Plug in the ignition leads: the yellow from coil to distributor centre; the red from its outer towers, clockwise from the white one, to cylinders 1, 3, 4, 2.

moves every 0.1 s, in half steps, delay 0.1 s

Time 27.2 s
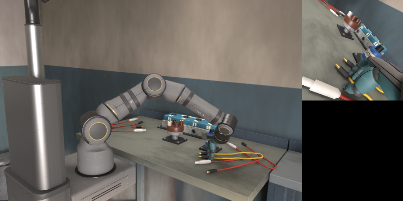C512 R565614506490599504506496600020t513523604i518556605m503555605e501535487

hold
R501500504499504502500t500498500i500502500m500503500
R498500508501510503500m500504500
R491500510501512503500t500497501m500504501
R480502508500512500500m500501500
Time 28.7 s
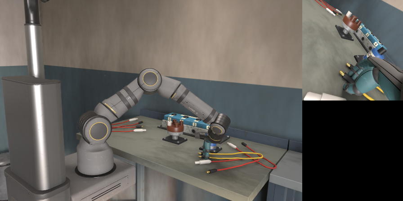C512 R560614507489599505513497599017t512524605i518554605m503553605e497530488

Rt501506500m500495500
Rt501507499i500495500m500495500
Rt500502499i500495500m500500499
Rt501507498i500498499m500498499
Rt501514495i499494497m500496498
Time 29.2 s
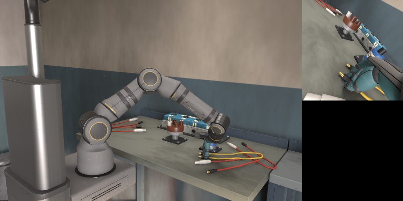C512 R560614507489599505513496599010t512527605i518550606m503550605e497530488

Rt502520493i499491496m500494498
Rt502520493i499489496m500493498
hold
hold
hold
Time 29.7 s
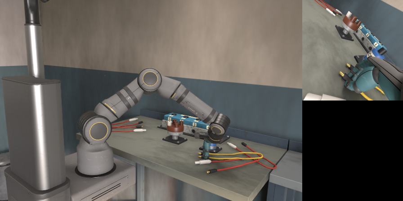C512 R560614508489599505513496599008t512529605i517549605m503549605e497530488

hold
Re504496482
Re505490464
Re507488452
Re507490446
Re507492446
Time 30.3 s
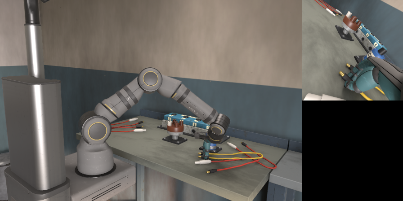C512 R560614508489599505513496599008t512529605i517549605m503549605e498528481

Re507494446
R503486499
R503466499
R494438513
R482418528t500514495i500492497m501495497
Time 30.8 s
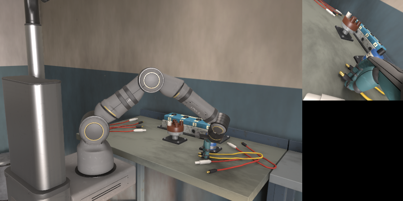C512 R560611507489599505513496599008t512529605i517550605m503549606e497525475

R467416548500500494500t500513496
R456426565498500487500
R451442568495500475500
R452456564492500466500t501515495
R454466557493500458500t501517494i500492497
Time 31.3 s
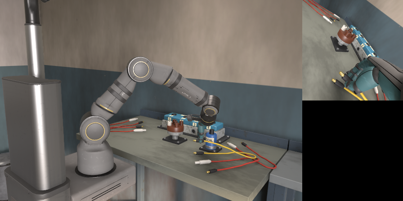C512 R553596518498600504513497599008t512528605i517549605m503550605e483514477

R457472555491500455500t502518493i500490496m500494497
R457474555492500453500t502519493
R457476553490502453500i499490496m501493497
R457476553490502453500t501517494i499491496
R457478553490502453500t501513496i499493498m501495498
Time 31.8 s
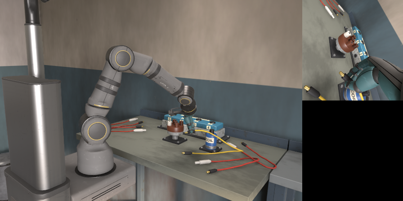C512 R544589531534594497513499599008t512529605i518549605m504550605e466506476

R459478556492502453500t501515495i499492497m500494498
R459480556492502453500t501513496i499493498
R459482554490502453500
R459482554490502453500
R459482554491500451500
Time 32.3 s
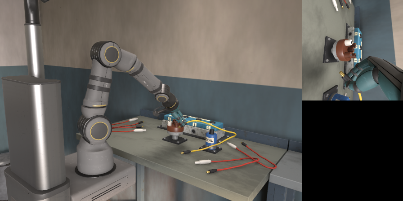C512 R536585542563577490514500599009t512529605i518549605m504550606e457504475

R461480557493500451500
R462480557493500451500
R462482557490502453500
R462484557490502453500
R464484558490502453500e534516543
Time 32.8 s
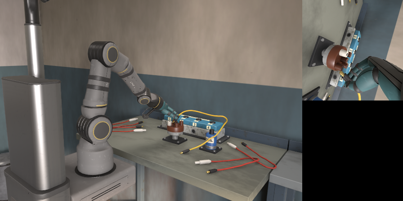C512 R529580553585550486515502599009t512529605i518549605m504550606e458505480

R470486560493502451500e542522552
R478490560493502451500
R497500547492502453500
R517512531493502458500t502515495m500494497
R534518513494502467500t502516495i500492497m500493497
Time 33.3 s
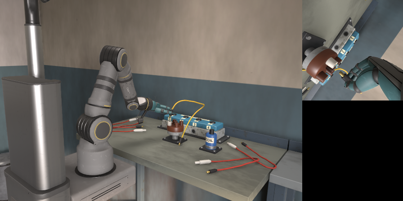C512 R525578564596521483517502599009t512528605i518549605m504550606e467511492

R539520502497500478500
R530516497498500487500t502514495i500493497m500494497
hold
hold
hold
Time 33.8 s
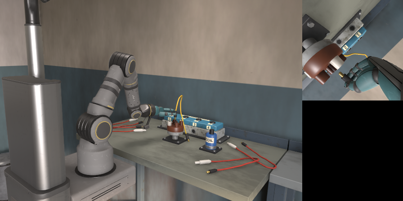C512 R531581565598508482518502598008t512528605i518549605m503550605e472515496

R503500499
hold
hold
R502500501509500497500
R500502500520500492500
R500506500
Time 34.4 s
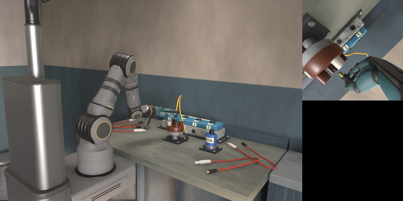C512 R531581565598507482518497598008t512528605i518549605m503550605e472516497

R501508498512500495500
R503506499
R503506499t503514496i499494498
R503508499
R502508501
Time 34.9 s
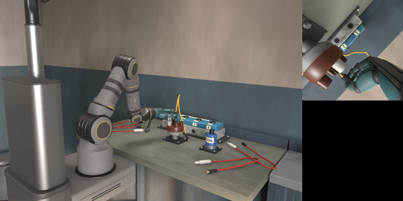C512 R531583564598506483518492598008t512528605i518549605m503550605e474517499

R500508500
R500508500
hold
hold
hold
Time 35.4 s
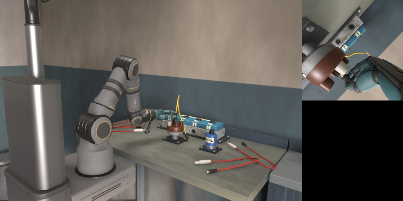C512 R531584565598506483518492598008t512528605i518549605m503550605e474518500

hold
R503506499t504521492i499489496m501492496
R503508499t505530486i499483493m501489495
R503512499t505530485i499483492m501488494
R503512499t505530485i498483492
R501514496t506533482i495481490m501486493
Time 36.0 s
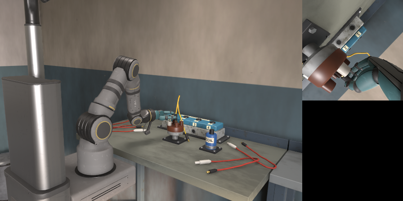C512 R531585565598505483518491598007t512529605i523547605m503550605e475519500

R502516494t507536479i493479488m501485492
R501516496t508539475i494476486m501484491
R501516498t508539476
R503518499m501483491
R503520497
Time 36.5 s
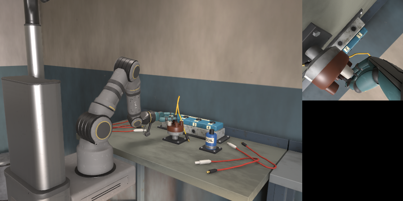C512 R531587564598505483518491598007t510530604i517548605m502550605e476520502

hold
R503516499t509539475m500485492
R503504499497500503500
R502494501
R502492501
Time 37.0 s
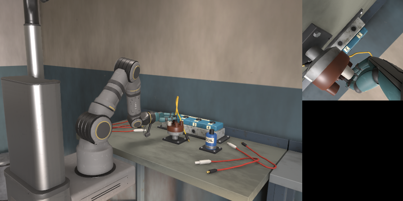C512 R531587564598505483518491598006t509530604i517548605m505550605e475520501

hold
hold
hold
hold
Rt505531484i499481491m499488495
R502500501t501511496i500493497m499496498
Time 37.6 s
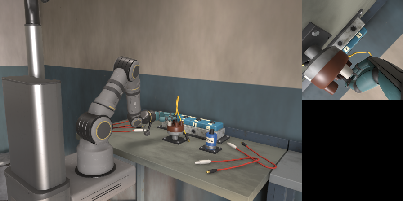C512 R531586565598506483518492598007t511530604i518548605m505550605e475519501

Rt500499500i500501500m500501500
Rt500499500
Rt500499500i500502500m501502500
Rt500499500i500502500m501502500
Rt500494499i500506500m500506500
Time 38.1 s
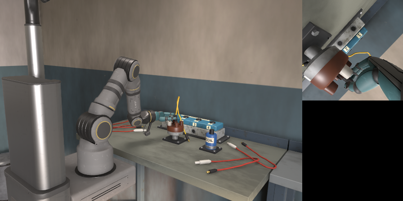C512 R531586565598505483518492598012t511527605i518551605m506552605e475519501

Rt501494499i500506500m499505499
Rt502495500i500504501m498502500
Rt502499500i500501500
R491500501
R475500507501502503500
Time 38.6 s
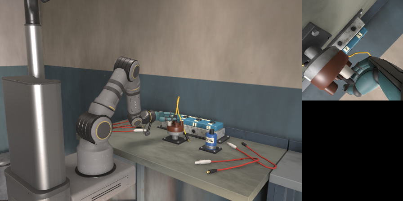C512 R531586565598506483518492598021t512522604i518556605m504556605e475519501

R457496515505504510500
R447494521510508520500
R439488524515512530500
R435482525520514536500
R440470523522514541500t500497501i500504501m499504500e478476478
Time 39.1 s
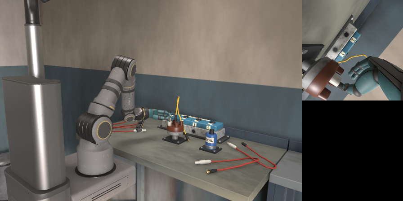C512 R519585569594524477526487596021t513522604i518556605m504556605e471517501

R454452519522516541500e478470465
R477436512522516543500t500497500i500503500
R499426502522516543500m500501500
R520422496522516541500
R535424490522516541500
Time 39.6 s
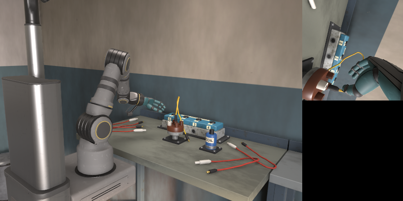C512 R515574570581552473541483590028t513519604i518559605m503559606e466510492

R549432486522514541500
R559442481522514541500
R568452480522514541500
R573462477522516541500
R577474477522516541500
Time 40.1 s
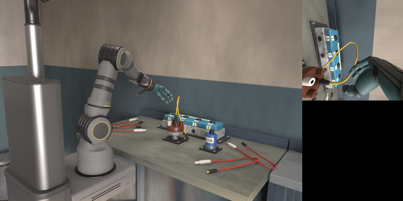C512 R527563567556579476557484581028t512519604i518559605m503559606e464507484

R582484474522516541500
R582498474522516541500
R583508472522516541500
R578520475522516541500
R573532475522516541500
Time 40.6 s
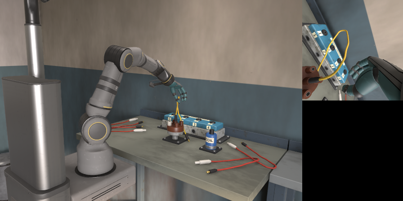C512 R542564562530594484568490573028t513519604i518559605m503559606e472510482

R566544477523516539500e569530487
R557554481523516539500e576538480
R548562482522516541500e580544473
R540568486524516542500e581552470
R536574486524516542500e583560466
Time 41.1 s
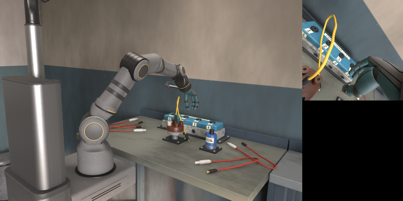C512 R552575559500600498577501563028t513519604i518559605m503559606e488517478

R531576489522516541500e579568465
R526578492522516541500e577574464
R521578494522516541500e570580466
R514576496521516538500e560578469
R504570501520514536500e545568477
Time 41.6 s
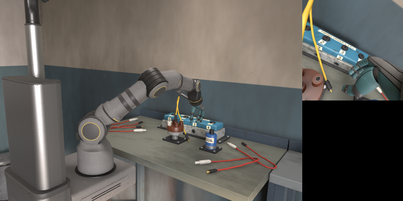C512 R557593558470594517582517555028t512519604i518559605m503559606e503533471

R494562506517512531500
R486552512513508523500
R486538512508506515500
R489522507
R494510504
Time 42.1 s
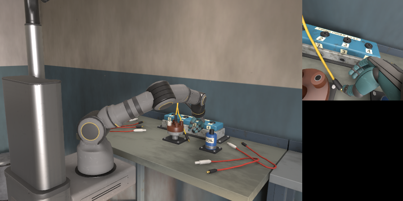C512 R554601560459587525582524552028t512519604i518559605m503559606e508540470

hold
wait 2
R497506501
R494512504
R489522507
R486526510
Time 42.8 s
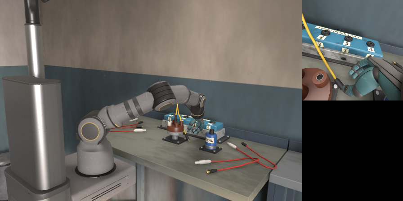C512 R553603560458587525582524552028t512519604i518559605m503559606e508541470

R483530513499500497500
R483530513
R484526512
R489522509t500503500i500498500m500497500
R492516506t500505500i500496500m500494500
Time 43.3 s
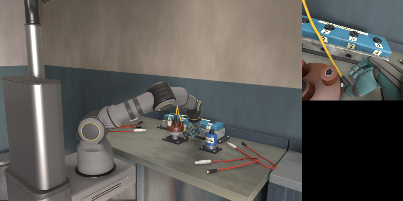C512 R550609563459588525582524552028t512519604i518559605m503559606e508541472

R494514504i500496500
R495508503t500504500i500496500
Rt500503499m500498499
Rt500501500m500499500
Rt500501500m500498500
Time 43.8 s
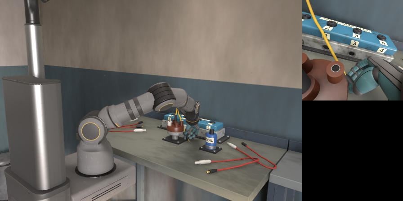C512 R549611564459588525582524552016t513525604i518554605m503553605e508542472

Rt501506499i500496499m500497499
Rt500503500i500496500m500495500
Rt500503500m500495500
Rt500499500i500501500m500501500
Rt500507498i500497499m500499499
Rt501513495i499493497m500497497
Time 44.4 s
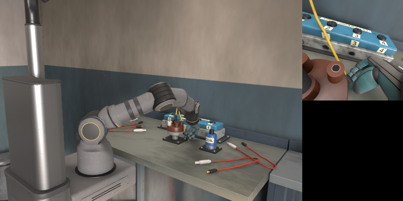C512 R549611563459588525582524552012t513527604i518551605m503550605e508542472

Rt501516495i499491497m500495498
Rt501514495
Ri500490497m501494498
hold
hold
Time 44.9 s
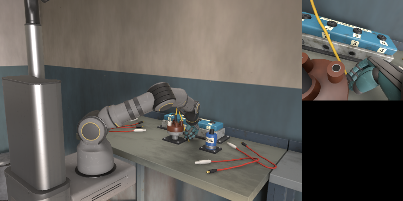C512 R549611564459588525582524552008t513530603i518550605m503550605e508542472

hold
hold
hold
R502498501
R508484494502500501500
R516470488506502500500
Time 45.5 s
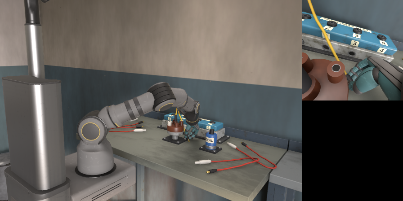C512 R549610563459588525582524552008t513529603i518550605m504550605e508542472

R523458480515510501500
R524452476523518499500
R526448473530526499500
R526446471534528498500
R525444468537530497500e476466446
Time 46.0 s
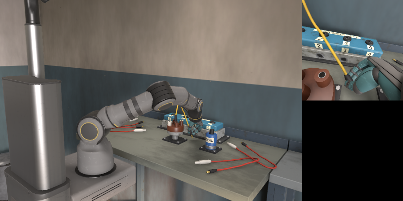C512 R554602560463584540587517546008t513529603i518550605m504550605e506538463

R521444467539530498500
R520444464539530498500
R521446463538530500500t502514495
R522452457538530500500
R526456454539530498500
